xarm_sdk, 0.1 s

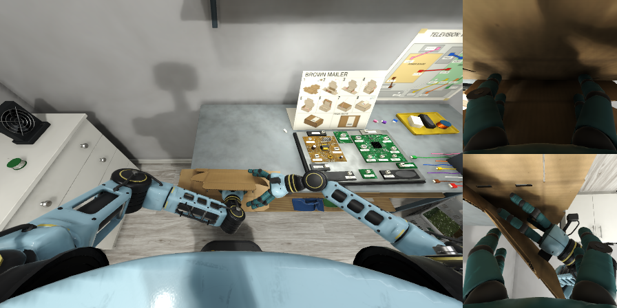R 344 -84 98, 11 81 -57, -99 10 -5, 112, tips 18 -67 131, 19 66 131, -19 66 131, -19 -66 131. L 406 -9 28, 83 -3 -55, 3 100 0, 112, tips 19 66 131, 19 -66 131, -19 -66 131, -19 66 131. Base. Head 0 56. Camera 120 0 669, 56 0 -83, 0 -100 0
right.set_servo_cartesian([344.0, -84.0, 97.9, -175.3, 55.1, -92.0])
right.set_gripper_position(850)
right.move_thumb(18.4, -66.6, 130.5)
right.move_index(18.6, 66.2, 130.9)
right.move_middle(-18.6, 65.9, 131.3)
right.move_ring(-18.6, -65.5, 130.8)
left.set_servo_cartesian([406.4, -8.7, 28.2, 180.0, 56.6, 178.2])
left.set_gripper_position(850)
left.move_thumb(18.7, 66.5, 130.8)
left.move_index(18.6, -66.1, 130.7)
left.move_middle(-18.6, -66.1, 131.2)
left.move_ring(-18.6, 66.0, 131.3)
base.move(0.0, 0.0, 0.0)
head.move(-0.1, 56.1)

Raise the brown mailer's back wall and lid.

right.set_servo_cartesian([343.3, -84.0, 97.4, -175.7, 55.1, -92.2])
right.move_thumb(17.9, -63.8, 132.5)
right.move_ring(-18.6, -66.2, 130.9)
left.set_servo_cartesian([406.7, -8.5, 20.2, 179.5, 56.1, 177.4])
left.move_thumb(22.0, 61.9, 132.3)
left.move_index(18.6, -69.3, 130.3)
base.move(-0.1, -0.2, 0.0)
head.move(-0.3, 56.1)
